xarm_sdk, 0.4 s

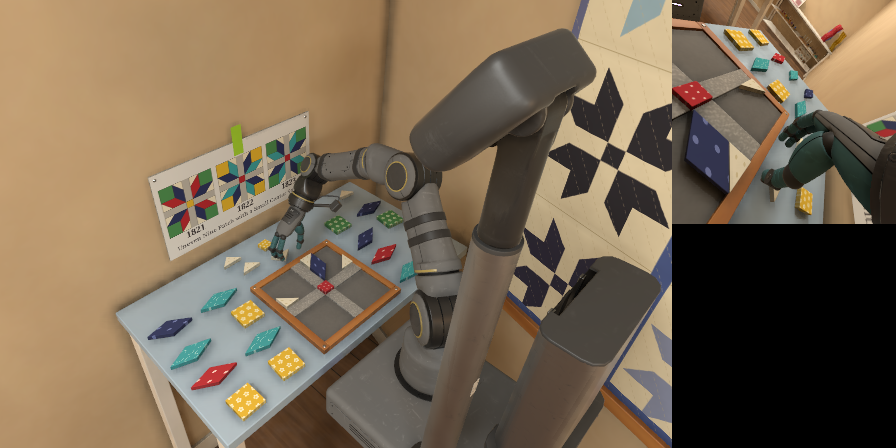R 506 -7 872, 0 0 -100, 0 100 0, 45, tips 12 11 104, 18 68 105, 3 68 105. Base. Camera -220 557 1691, 55 -55 -63, -70 -72 1
arm.set_servo_cartesian([506.2, -7.0, 871.8, -179.8, -0.1, -180.0])
arm.set_gripper_position(470)
arm.move_thumb(12.2, 10.8, 104.2)
arm.move_index(17.7, 67.6, 104.9)
arm.move_middle(3.0, 68.4, 104.8)
base.move(0.0, 0.0, 0.0)

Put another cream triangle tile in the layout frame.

arm.set_servo_cartesian([549.4, -45.4, 872.0, -179.9, 0.1, -199.3])
arm.set_gripper_position(472)
arm.move_thumb(12.2, 10.7, 104.2)
arm.move_index(17.7, 67.4, 104.9)
base.move(0.2, -0.1, 0.0)
